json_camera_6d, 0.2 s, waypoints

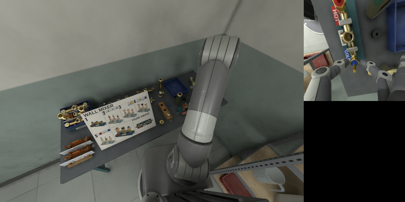R 398 -21 918, 0 59 81, -18 -79 58, 29, tips 0 -27 176, 30 125 157, 0 25 178, -30 125 157. Camera 819, 0 -59 -80
{"arm": {"position": [0.398, -0.021, 0.918], "rotation": [-0.984, 0.145, -0.107, -0.180, -0.794, 0.581], "gripper": 0.029, "thumb": [0.000, -0.027, 0.176], "index": [0.030, 0.125, 0.157], "middle": [0.000, 0.025, 0.178], "ring": [-0.030, 0.125, 0.157]}}

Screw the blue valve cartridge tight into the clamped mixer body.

{"arm": {"position": [0.398, -0.020, 0.918], "rotation": [-0.984, 0.145, -0.107, -0.181, -0.794, 0.581], "gripper": 0.021, "thumb": [0.000, -0.024, 0.176], "index": [0.030, 0.124, 0.158], "middle": [0.000, 0.020, 0.178], "ring": [-0.030, 0.125, 0.157]}}
